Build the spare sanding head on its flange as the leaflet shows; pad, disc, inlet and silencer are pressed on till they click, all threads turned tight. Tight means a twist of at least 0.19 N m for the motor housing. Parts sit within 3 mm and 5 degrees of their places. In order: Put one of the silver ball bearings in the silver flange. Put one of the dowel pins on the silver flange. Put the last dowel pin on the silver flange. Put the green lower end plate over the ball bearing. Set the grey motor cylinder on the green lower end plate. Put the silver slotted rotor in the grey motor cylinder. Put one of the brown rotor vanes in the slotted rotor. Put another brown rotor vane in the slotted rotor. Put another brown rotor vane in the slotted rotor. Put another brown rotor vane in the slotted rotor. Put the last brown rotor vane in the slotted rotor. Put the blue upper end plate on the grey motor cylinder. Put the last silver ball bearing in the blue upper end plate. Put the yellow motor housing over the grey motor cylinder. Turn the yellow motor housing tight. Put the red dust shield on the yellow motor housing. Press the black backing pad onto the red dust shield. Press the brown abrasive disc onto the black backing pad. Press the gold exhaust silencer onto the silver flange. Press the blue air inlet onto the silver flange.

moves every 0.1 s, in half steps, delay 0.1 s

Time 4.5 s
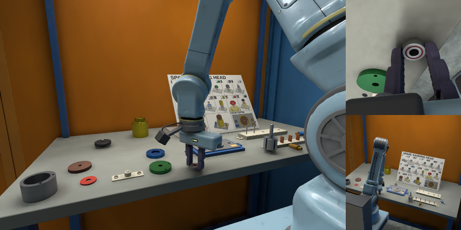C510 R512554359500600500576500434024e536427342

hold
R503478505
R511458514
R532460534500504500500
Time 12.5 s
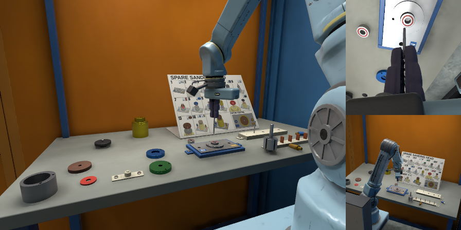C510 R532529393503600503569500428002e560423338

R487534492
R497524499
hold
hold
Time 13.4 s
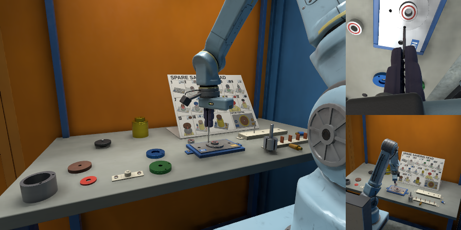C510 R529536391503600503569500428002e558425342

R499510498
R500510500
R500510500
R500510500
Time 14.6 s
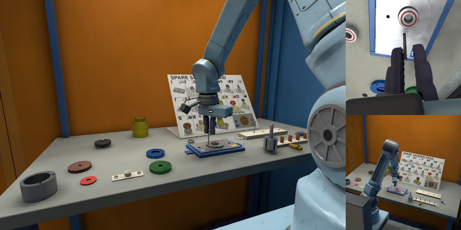C510 R529541391503600503569500428014e556427346

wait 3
R499494503
R499470503
R508450505
R532452520498502501500
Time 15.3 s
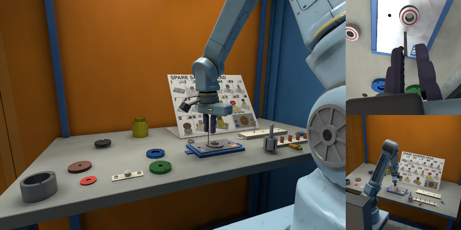C510 R529539391503600503569500428014e557426345

R558468539498504501503
R579492552499506503500
R586510556499506503500e552522528
R594514561498506501500e555528533
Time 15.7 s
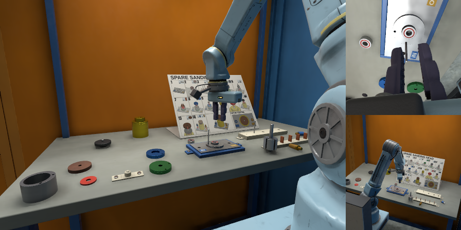C510 R540531398502600502567500426017e563425342

R592512557498506501500
R592506557500506500500
R591504560500506500500
R588502559501504502500
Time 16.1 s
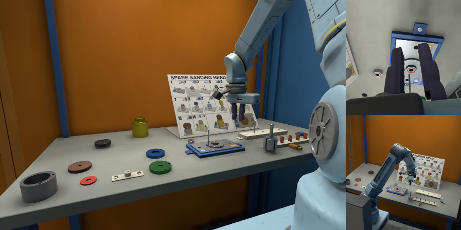C510 R560534412501600501564500423017e575431349

R585500557501504502500
R570502550500504500500e540534524
R549506535500504500500
R525506517
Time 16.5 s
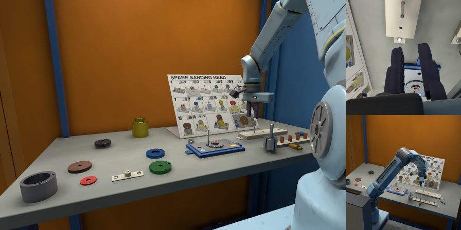C510 R578534424500600501561500421017e584439355

hold
R500500500500500500500
hold
hold
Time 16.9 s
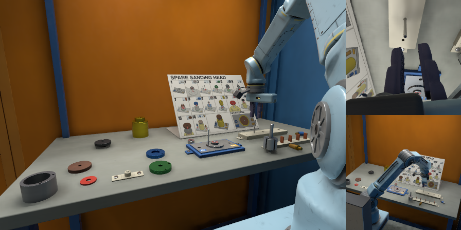C510 R582535426500600500560500420017e586441356

R506514506
R514528510
R510534508
R504528502
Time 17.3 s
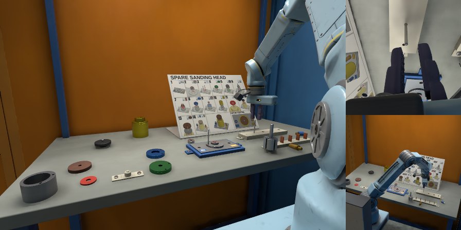C510 R583538427500600500561500420017e587443358

R501516497
R502508496
R503500498
hold
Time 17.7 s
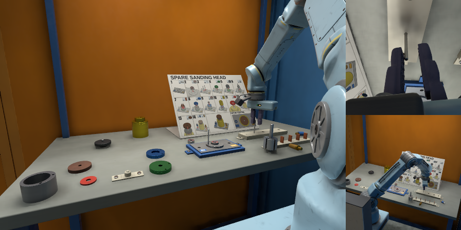C510 R584542427500600500560500420017e587445360

hold
R500500500500500500483
hold
hold
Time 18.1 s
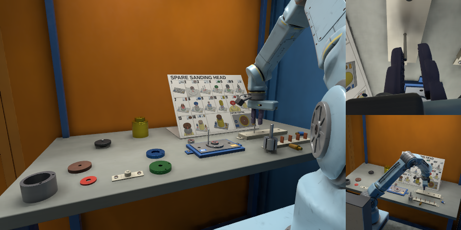C510 R584542427500600500560500420014e588445360

hold
hold
hold
hold
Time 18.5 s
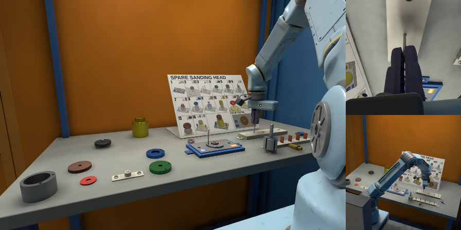C510 R584542427500600500560500420002e588445360

hold
R499476498
R496450498
R482436488500502500500
R465440475
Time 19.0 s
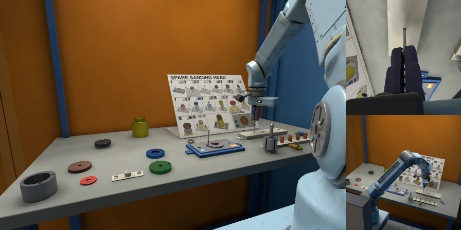C510 R584537427500600501560500420002e587442357

R442462459500502500500
R427484450500504500500e466462465
R416494447501504497500e462466470
R412496449501504497500
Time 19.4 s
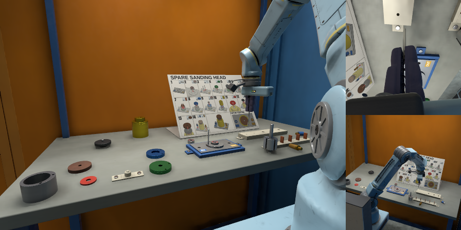C510 R572528419500600501559501419002e580433349

R413496454500504500500
R410494456500504500500
R408496457502504499500
R409502459502504499500
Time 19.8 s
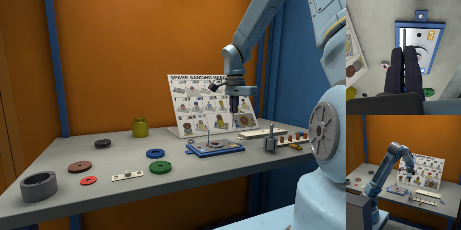C510 R553527408502600501556500417002e569427344

R417514463500504500500
R426528470499504498500e468506509
R453536483e481512519
R481536493
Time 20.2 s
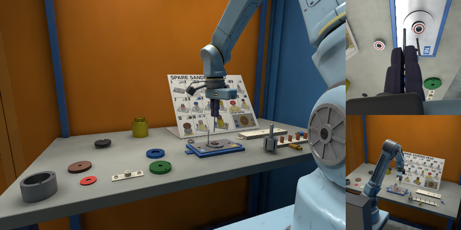C510 R534530400503600502553500415002e560426343

R496524498
hold
hold
hold
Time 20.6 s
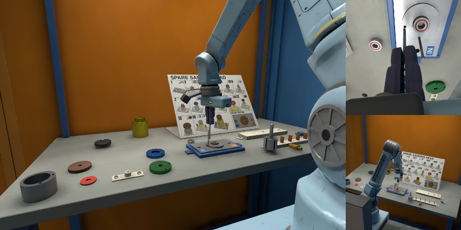C510 R532535399503600502553500415002e559427346

R500500500
R500504500
R500508500
R500510500
R500510500
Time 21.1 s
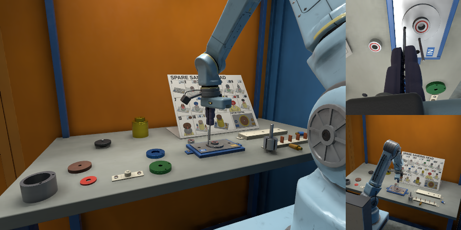C510 R532536399503600502553500415002e559428347

R500510500
R500510500
R500512500
R500512500
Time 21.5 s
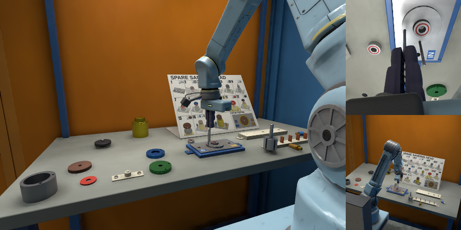C510 R532538399503600502553500415002e558429348

R500510500
R500510500
R500508500
R500506500500500500510
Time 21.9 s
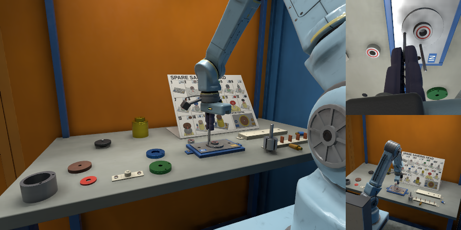C510 R532541399503600502553500415002e558430349

R500504500500500500508
hold
R500500500
hold
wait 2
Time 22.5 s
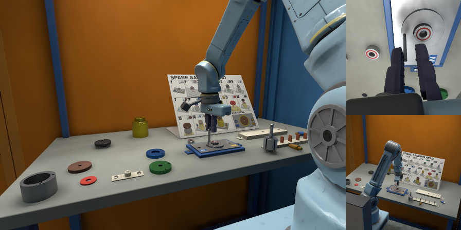C510 R532541399503600502553500415014e558430350

R498494501
R498472501
R495452496
R473458477500502500500
R445478459499504503540
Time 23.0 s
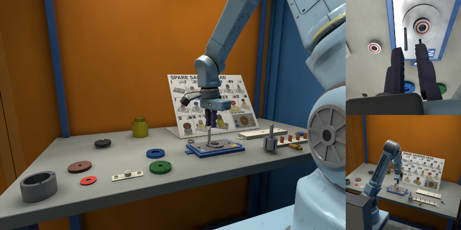C510 R531536398503600502553500415014e558428346

R429504446499504503540
R423524440498506501540e460500497
R420534440498506501540e456506505
R419536441499506503532e449508507
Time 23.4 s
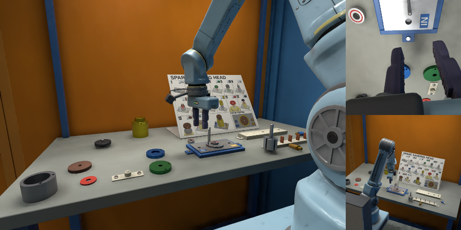C510 R517535387502600501550500413039e551425342

R417534442499506503500e444510505
R417532442498504501500e441512505
R417530442498504501500e439514501
R420528447499504503500e440514499
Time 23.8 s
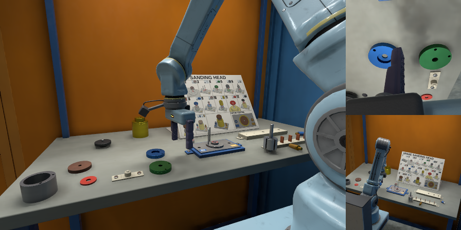C510 R499543374501600501546500411071e538428344

R437524458499504503500e450514499
R456518469e462512501
R479510485500502500500e481508500
hold
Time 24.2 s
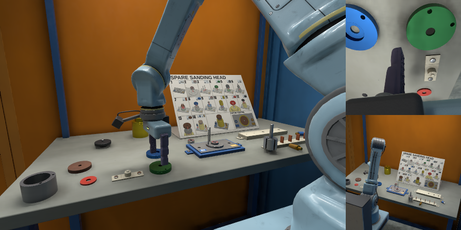C510 R485548365500600500544500410071e527430343

R500500500
hold
R503502501
R511514502
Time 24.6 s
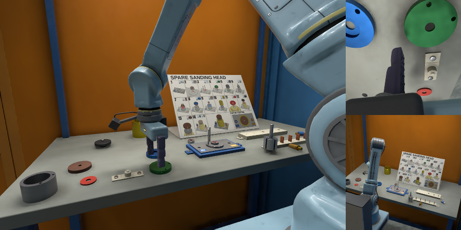C510 R484549364500600500543500410071e526431343

R519528504
R517532504
R508528502
R503516498500498500500
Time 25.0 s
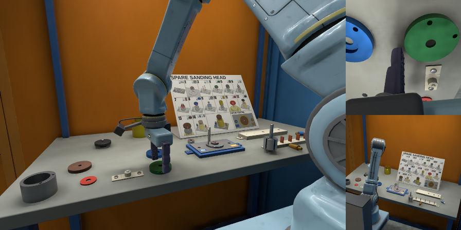C510 R487554365500600500543500410071e525433346

hold
hold
R500500500500500500460
R500500500500500500460
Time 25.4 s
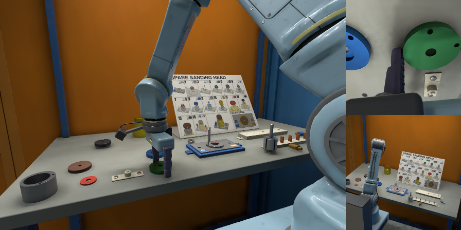C510 R487556365500600500544500410071e524434347

R500500500500500500460
R500500500500500500460
R500500500500500500490
R500500500500500500490
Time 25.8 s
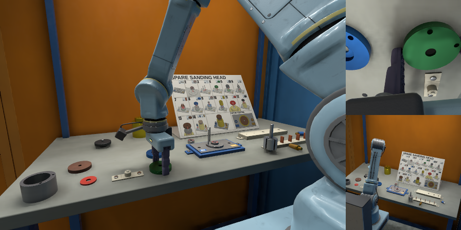C510 R487556365500600500544500410059e524434347

R500500500500500500490
hold
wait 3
R504478502
R512460504500496500500
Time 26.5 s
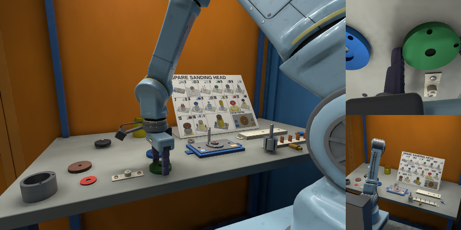C510 R488555365500600500544500410059e524434347

R523466506500474500500
R530482509498448501500
R538494514498436501500
R542498513500432500500
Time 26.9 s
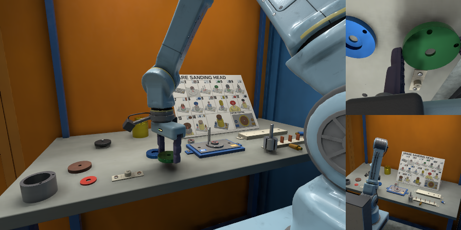C510 R493549366499600500566500425059e532430345

R539496513502430499500e547502517
R539490516502428499500
R539482516499430498500
R535474513499430498500
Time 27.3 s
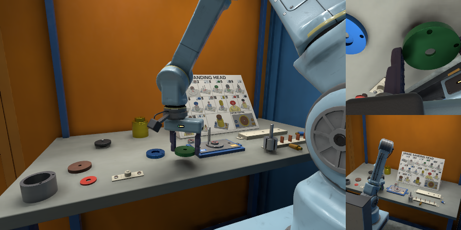C510 R502548370500600500596500470059e543430348

R531468515500430500500
R530464514500430500500
R530464514500428500500
R529468515500428500500e552496492
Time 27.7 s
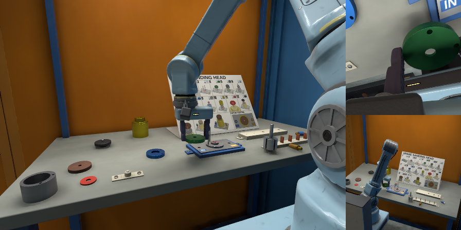C510 R509540373500600500597500523059e555428347

R532472517500428500500e554500496
R535476518500428500500e552502495
R538480518500428500500e549502495
R541484519500430500500e548506497
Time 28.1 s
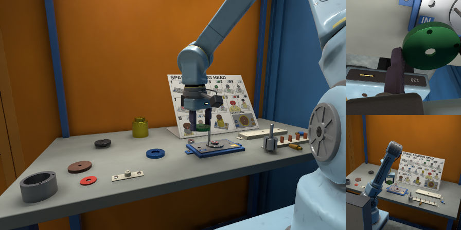C510 R516534376500600500570500571059e566427345

R544488519500428500500e551508498
R549492521500430500500e554512499
R553494523500430500500e557514499
R554498525500430500500e555518500
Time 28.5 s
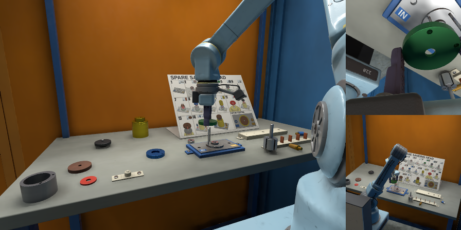C510 R527532381500600500523500597059e578429345

R547504522502430499500e550520503
R537508517502434499500
R523516509500452500500
R512520504500476500500
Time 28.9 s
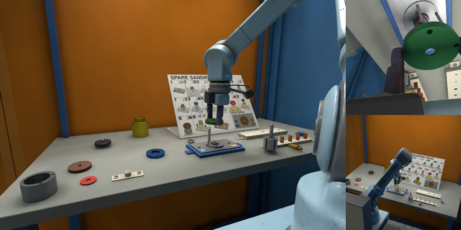C510 R536533385500600500473500596059e589433345

R506514501500490500500
hold
hold
R498500501
R501504502500498500500
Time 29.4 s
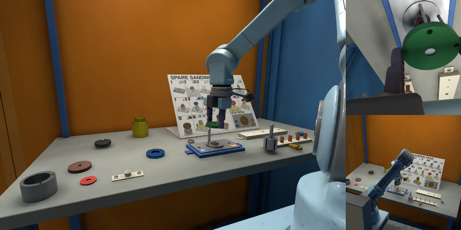C510 R537535386500600500466500594059e591435347

R503508501
R502510499
R500510500
R500510500
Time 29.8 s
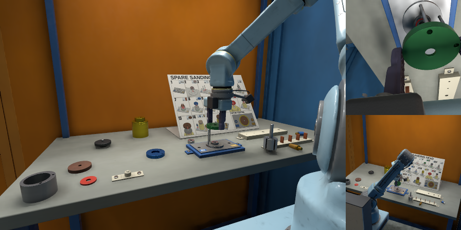C510 R538537386500600500465500594059e591436348

R500510500498500501500
R500506500
R500502500
hold
